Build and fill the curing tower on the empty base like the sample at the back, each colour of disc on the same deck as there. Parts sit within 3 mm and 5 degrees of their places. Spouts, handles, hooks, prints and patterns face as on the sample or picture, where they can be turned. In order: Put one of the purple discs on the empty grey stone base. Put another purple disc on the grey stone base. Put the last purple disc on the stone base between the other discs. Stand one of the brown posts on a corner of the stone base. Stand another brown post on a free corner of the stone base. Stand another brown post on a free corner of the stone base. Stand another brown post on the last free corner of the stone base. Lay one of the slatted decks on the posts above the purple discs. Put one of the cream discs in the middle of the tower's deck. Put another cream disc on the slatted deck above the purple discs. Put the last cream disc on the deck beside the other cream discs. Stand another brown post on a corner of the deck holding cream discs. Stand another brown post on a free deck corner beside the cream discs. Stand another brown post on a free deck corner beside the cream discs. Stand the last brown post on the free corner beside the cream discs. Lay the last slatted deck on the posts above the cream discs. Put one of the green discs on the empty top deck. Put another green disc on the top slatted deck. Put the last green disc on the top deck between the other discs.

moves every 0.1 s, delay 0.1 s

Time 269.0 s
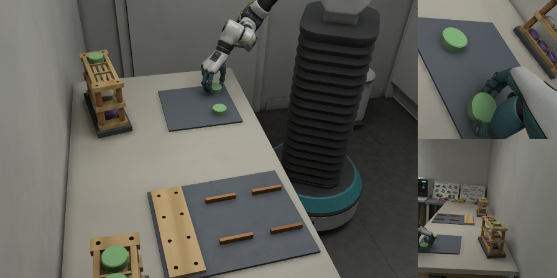C538 R505719619500600500429500429048t515514625i524577626m506576626r490541565l478539560e545689712

Ri500497500
Rt500507499m500497498l500500499
Rt500515498i499496499m500493498r500500497l501500497
Rt501519498i499494499m500492498
Ri499493498r500500497
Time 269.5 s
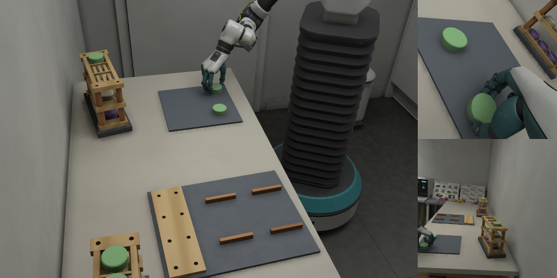C538 R505719619500600500429500429046t515514624i524575626m506575625r490541564l479539558e545689712

Rt501517498i499491499m500490498r500500497l501500498
R500495499i499491498l501500498
R499489499r500500497l500500498
R493481497500501500500t501517497r500501497l500500498
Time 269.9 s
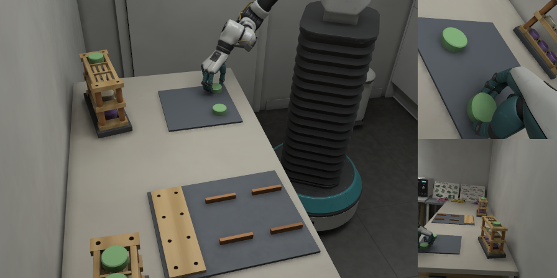C538 R505718619500600500429500429045t515515625i524575625m506574626r490540561l479539555e544688712

R483473494
R471467490i499492499r500501497l500501498
R462464488
R458464487
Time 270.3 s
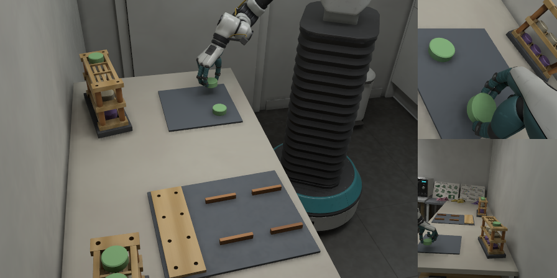C538 R497708616500600500429500430045t515514624i524575625m506574626r490541558l479540553e535680707

R456463486500501500500r500501499l500501499
R457463486
R457462486
R457462486500501501500
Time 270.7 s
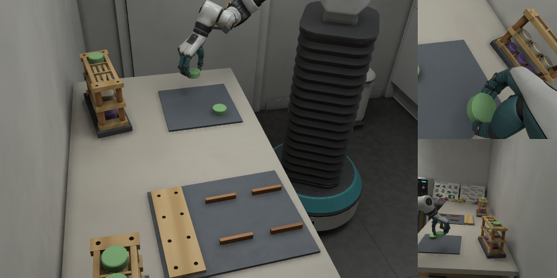C538 R480695611501600500428501430045t515515624i524575625m506574626r490542556l478541552e528673695

R457462486
R457463486
R457463487
R459464487500501501500
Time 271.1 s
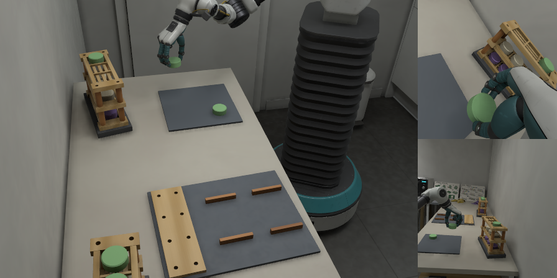C538 R462681605501600500428501431045t515515624i524575625m506574626r490542556l478541552e526664676

R462466488
R466469489
R472474492
R480480495
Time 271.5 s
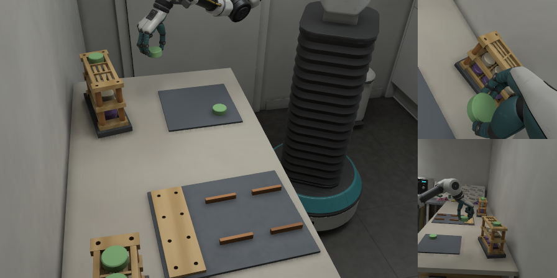C538 R447669601501600500427501431045t515515624i524575625m506574626r490542556l478541552e526646658

R490489498
R498495500
hold
hold
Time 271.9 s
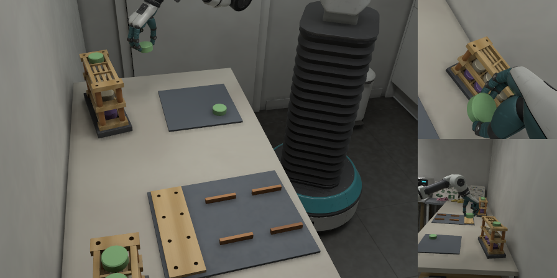C538 R443665599500600500427500431045t515515624i524575625m506574626r490542556l478541552e526640655

hold
hold
R503498502
R504498503
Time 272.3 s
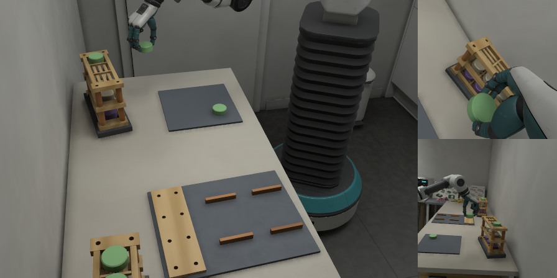C538 R443665599500600500427500432045t515515624i524575625m506574626r490542556l478541552e526640655

R504498503
hold
R503497501
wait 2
B503499500
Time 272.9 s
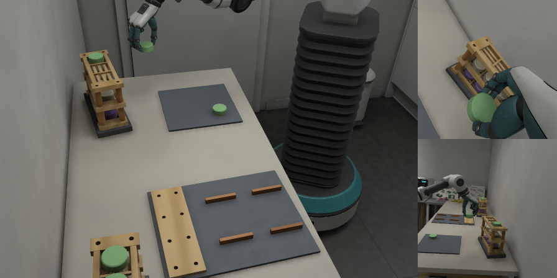C538 R443665600500600500427500432045t515515624i524575625m506574626r490542556l478541552e526641656

B510496500
B520492499
B528489499
B535486499
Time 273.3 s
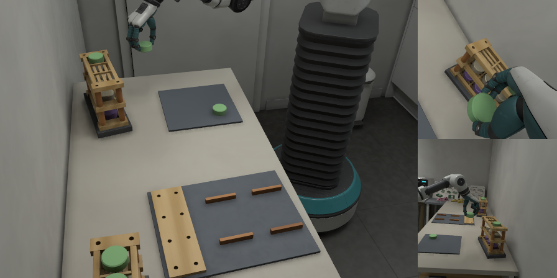C538 R440665597499600500427500432045t515515624i524575625m506574626r490542556l478541552e521641650

B540484499
B543483499
B544483498
B544483498
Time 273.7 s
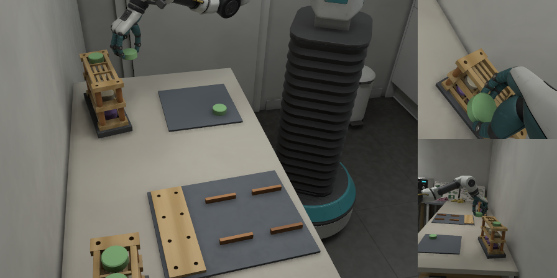C538 R427666582500600500427500432045t515515624i524575625m506574626r490542556l478541552e509641636

B542484499
B538485499
B531487499
B524490499
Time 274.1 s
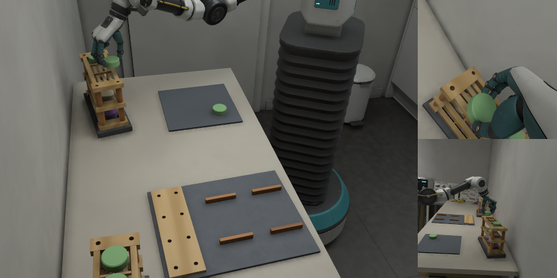C538 R415666568500600501426500432045t515515624i524575625m506574626r490542556l478541552e498642623

B516494500
B507498500
hold
hold
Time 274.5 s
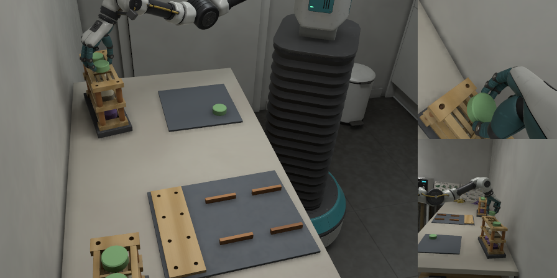C538 R411666564500600500426500432045t515515624i524575625m506574626r490542556l478541552e495642620

hold
hold
hold
hold
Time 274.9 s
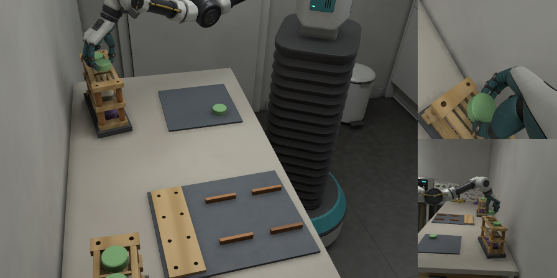C538 R412665565500600500426500432045t515515624i524575625m506574626r490542556l478541552e495641620

hold
hold
hold
hold
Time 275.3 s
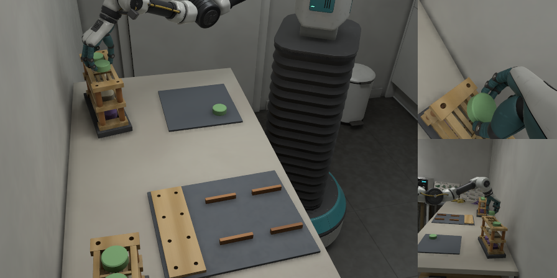C538 R412665564500600500426500432045t515515624i524575625m506574626r490542556l478541552e495641620

R502506502501500501500
R503513502501500502500
R503518502501500502500
R502515501
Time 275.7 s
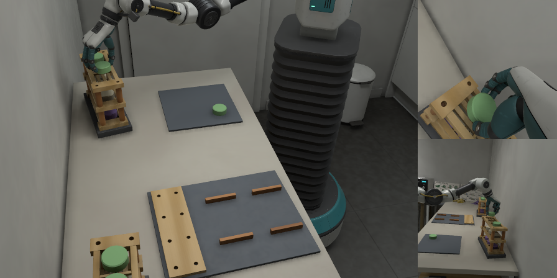C538 R412669565498600501426500432045t515515624i524575625m506574626r490542556l478541552e495645621

R502513501
R503510501
hold
R502500502
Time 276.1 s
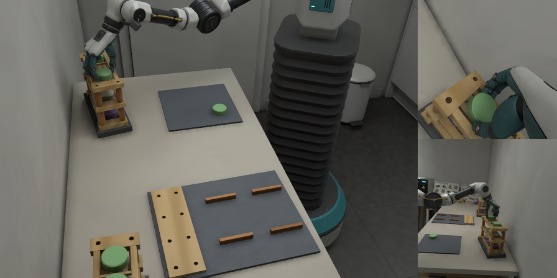C538 R412674565498600501426499432045t515515624i524575625m506574626r490542556l478541552e496648622

hold
hold
R502499501t501509499i499496499m500495498
Rt499500500i500499500m500499500
Rt500498500i500502500m500502500
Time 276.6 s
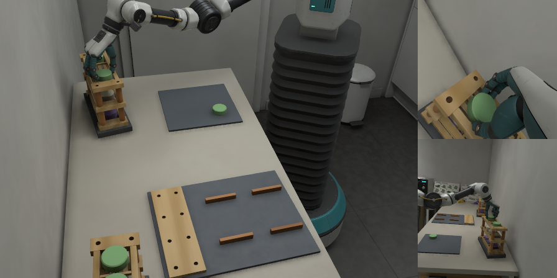C538 R412674565498600502426500432046t516514624i524575625m506575625r490542556l478541552e496647622

R502497501t500496500i500504500m500504500
R502491501t500491500i500512500m500513500r500499502l500500502
R503483501t500486500i500514500m500518500r500499504l500499504
R510477503500496500500t500493500i500510500m500511500l500499503
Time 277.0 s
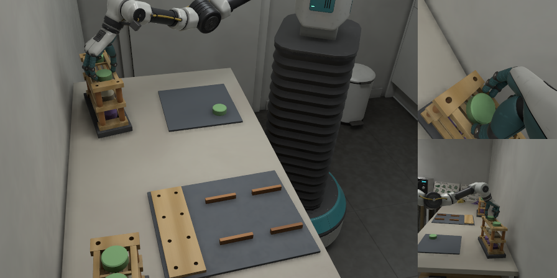C538 R412672565498600502426500432067t515505625i524586626m506587626r490541558l478541553e495646621

R519476504500492500500r500499506l501498503
R530486507500487500500t500502500m500499500l501499504
R538497508500483500500r500499505l501499504
R543507509500480499500r500500502l500500502
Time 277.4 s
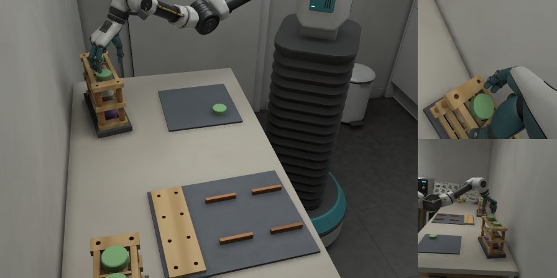C538 R421667566497600501438499422072t515503624i524590626m506591626r490540565l479539558e494653630

R545511509500479499500r500500501l500500501
R546515509500479499500
R545516508500479499500r500500501
R546517508500479498500
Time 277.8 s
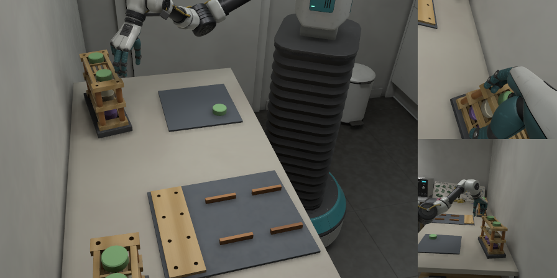C538 R438673570497600501462500408072t515503625i524590626m506591626r490540566l479539559e492661648

R545517508500479498500
R545517508499479499500
R545517508499479499500
R546517508500479499500
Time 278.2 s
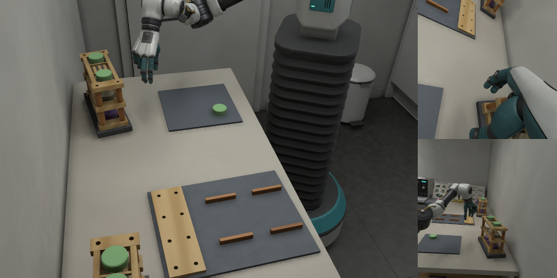C538 R455680573497600500489500401072t515503625i524590626m506591626r490540566l479539559e489659665

R545517508500480498500
R545517507500479498500
R544517507500479499500
R544517507500479499500
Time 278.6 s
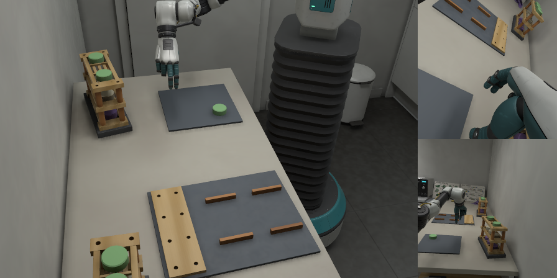C538 R473687576498600500517501401072t515503625i524590626m506591626r490540566l479539559e488655674

R544517507500480499500
R544517507500480499500
R544517507500479499500
R544517507500479499500
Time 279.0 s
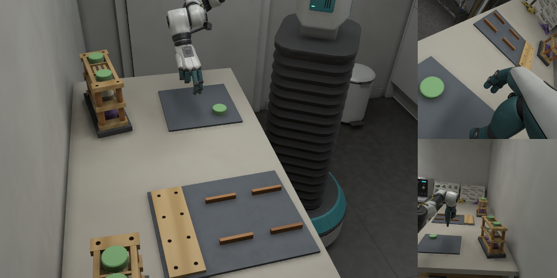C538 R489694579499600500543500410072t515503625i524590626m506591626r490540566l479539559e489657678

R543518507500480499500
R543522507500480499500
R541526506500481500500
R530527504500487500500
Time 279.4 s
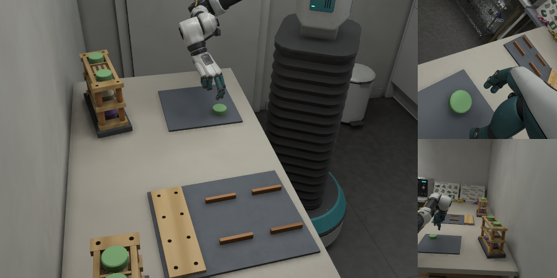C538 R506703582500600499566500425072t515503625i524590626m506591626r490540566l479539559e496669676

R517525502500493500500
R506515501
R502506500
hold
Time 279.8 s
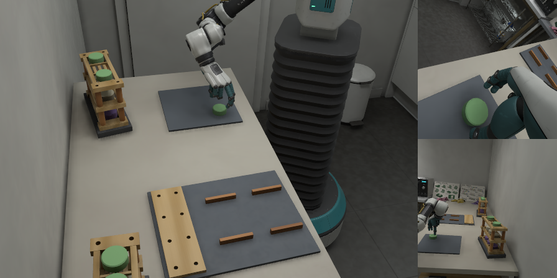C538 R510710582500600499570500429072t515503625i524590626m506591626r490540566l479539559e502677675

hold
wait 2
R500498498
hold
R500499498
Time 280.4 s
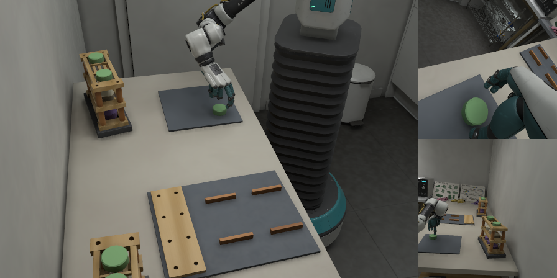C538 R509710582500600499570500429072t515503625i524590626m506591626r490540566l479539559e502677674

hold
hold
hold
R500504499t500504500i500496500m500495500
R500510499501499500500
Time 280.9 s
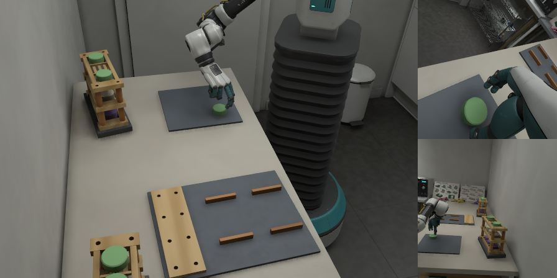C538 R509710582500600499570500429072t515504625i524590626m506590626r490540566l479539559e503678674

R500514499t499504500i500496500m500495500
R501514499t499504500i500496500m500495500
R501514500t500504500i500496500m500495500
R501512500t500504500i500496500m500495500
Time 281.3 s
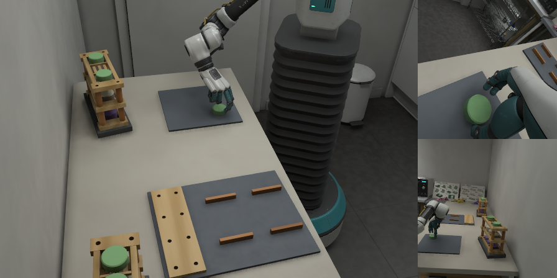C538 R509716581500600500571500429060t515509625i524585626m506583626r490540566l479539559e507682672

R501507500t500504500i500495500m501494500
Rt500504500i500495500m501494500
Rt500504500i500495500m500494500
Rt500504500i500495500m500494500
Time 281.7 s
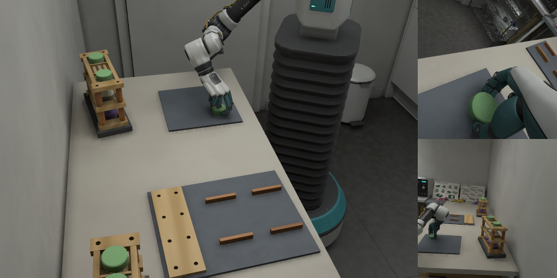C538 R509719582500600500571500429050t515513625i524579626m507577626r490540566l479539559e508684672

Rt500499500i500494500m500499499
Ri500494500m500500499
Rt500505500i499498500m500496499r500500499
Rt501513499i499497499m500493499r500500497l500500498
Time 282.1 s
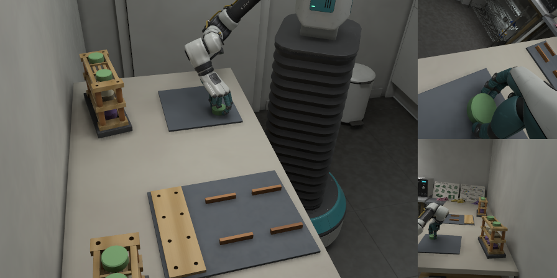C538 R509719581500600500571500429049t515511625i524574626m506575625r490540566l479539559e508684672

Rt501519497i499495498m500491498l501500497
Ri499494498r500500497
Rt501518497i499492498m499490497r500500497l501501497
R501494499i499492499
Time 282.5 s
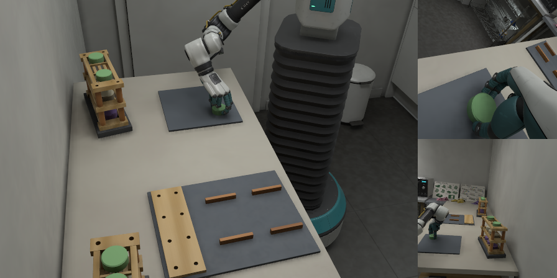C538 R509719582500600500571500429045t515514624i524575625m507574625r491540563l479539556e508684672

R500488499500501500500r500500497l500500498
R494477497500503500500r500500497l500500498
R485467495500507500500
R473461490500512500500t500517498r499501497l500501498
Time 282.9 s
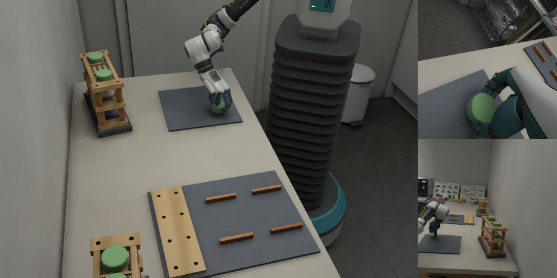C538 R507713581500600500569500428045t516514624i524575625m506574625r491540559l479540553e503678673

R464462486500517500500
R457466484500520500500
R455471485500521500500r500501499l500501499
R455474486500521500500
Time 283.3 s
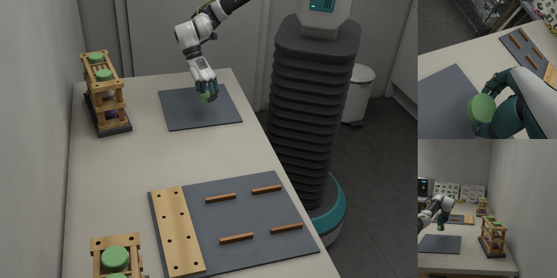C538 R493700576500600500551500414045t515514624i523574625m506574625r490541557l479541552e495669670

R455476487499521500500
R455476489499521501500r500502499
R454476491500521501500
R455476493500521501500
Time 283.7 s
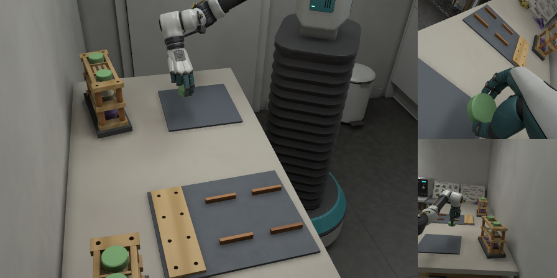C538 R474691571501600500524500403045t515514624i523574625m506574625r490542556l478541551e492665665

R456476494500520500500
R456476497500520501500
R456476499500520501500
R455476502500521501500t499518497
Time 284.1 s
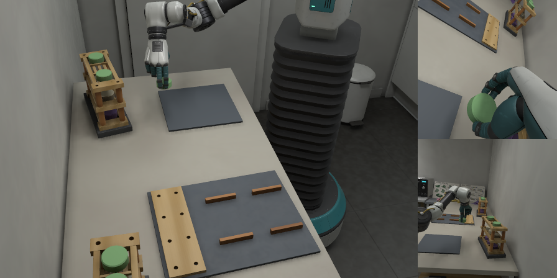C538 R456682569501600500497500400045t515514624i523574625m506574625r490543556l478541551e491663657

R455476503500521500500
R455475505500521500500
R455476507500521501500
R455476510500521501500
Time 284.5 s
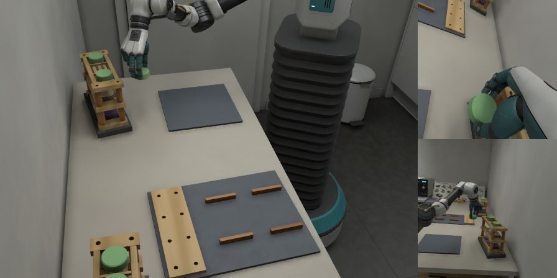C538 R438673570501600500469500405045t514514624i523574625m506574625r490543556l478541551e490658648

R455476511500521501500
R455476513501521501500
R455479513501521501500
R458486513500519501500
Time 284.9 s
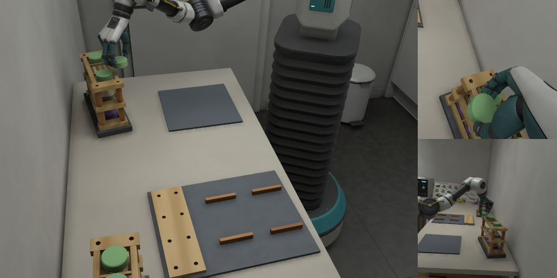C538 R420665574501600500444500417045t514514624i523574625m506574625r490543556l478541551e490650636

R462495513500517501500
R473506511500513501500t502517497
R484514507501508501500
R494515503500504502500
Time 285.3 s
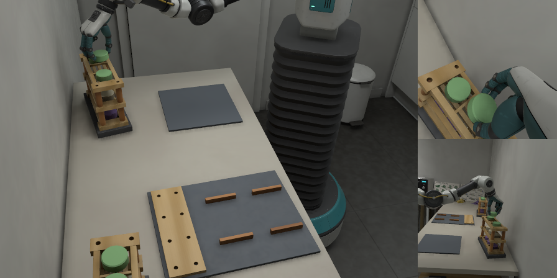C538 R406665579502600499428501431045t514514624i523574625m506574625r490543556l478541551e490642630

hold
hold
hold
hold
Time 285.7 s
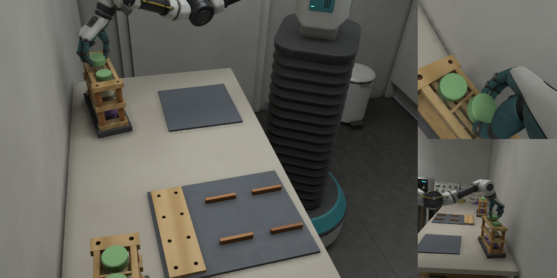C538 R405668579500600499426500433045t515514624i523574625m506574625r490543556l478541551e490644631

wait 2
R503498502
hold
R503498503
R503497502500500500500
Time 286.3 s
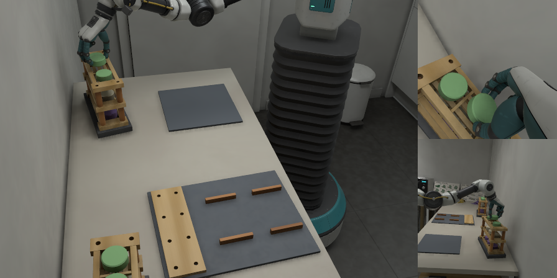C538 R405669579500600499426500432045t515514624i523574625m506574625r490543556l478541551e490645631

hold
hold
R504503502501500501500
R505508502501500502500
R504511503
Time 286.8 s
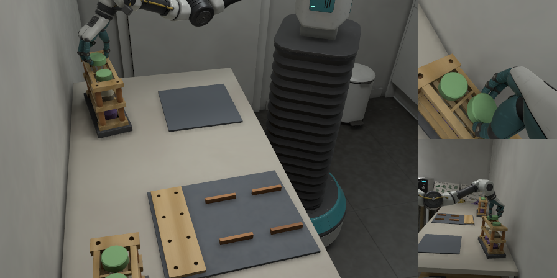C538 R405669579499600500426500432045t515514624i523574625m506574625r490543556l478541551e490647633

R503509502
R502508502t500517498
R502507501
R502503501
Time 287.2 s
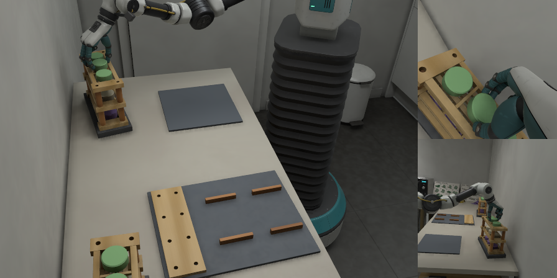C538 R406674580498600501426499432045t515514624i523574625m506574625r490543556l478541551e490650634

hold
hold
hold
Rt500509500i500496500m500495499
R502498501t500501500i500500501m500499500
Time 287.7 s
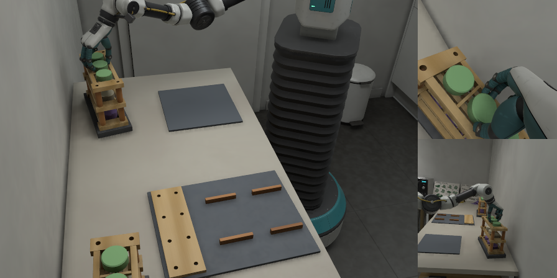C538 R405675580499600501426499433045t514514624i523574625m506574625r490543556l478541551e490649634

Rt500498500i500502500m500502500
R502497501t500496500i500504500m500504500
R502492501t500490499i500512499m500513499r500499502l500499501
R503485501t501477499i500524499m500527499r500497503l501497503
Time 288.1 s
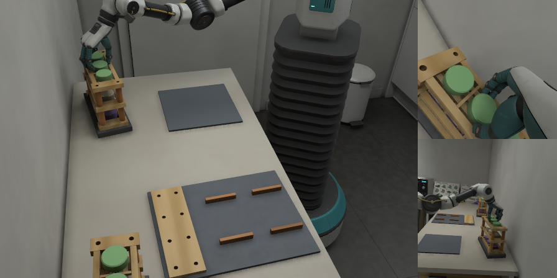C538 R405674580499600501426499432052t514511624i524578626m506577626r490543556l478541551e490649634

R510474504t501483500i500518500m500522500r500499505l500498505
R519465507t501491500i500512500m500512500r500499503l500499503
R528460511t500501500r500500502l500500502
R534458512r500500502l501500502
